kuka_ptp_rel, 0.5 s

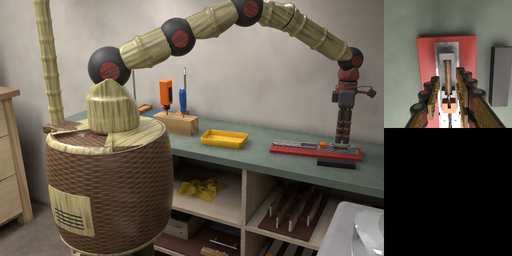R joints 48 68 -9 61 0 59 -149, 567 -600 893, 0 0 -100, -98 -20 0, 26. Torso joints 258. Base. Camera -848 -811 1398, 81 48 -33, 50 -86 -2

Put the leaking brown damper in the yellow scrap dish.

PTP_REL {A1 -0.09, A2 1.28, A3 0.83, A4 -0.44, A5 0.00, A6 -1.67, A7 0.09}
